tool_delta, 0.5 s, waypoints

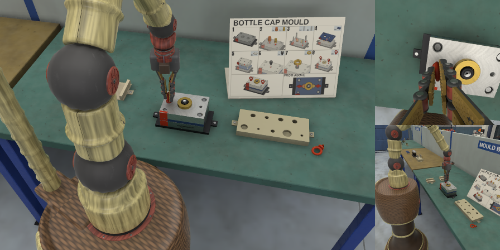R -81 825 883, 1 100 0, 100 -1 -2, 7. Base. Camera 1807, -1 75 67, 100 2 0

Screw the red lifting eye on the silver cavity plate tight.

R500500501501500470535 B500500500
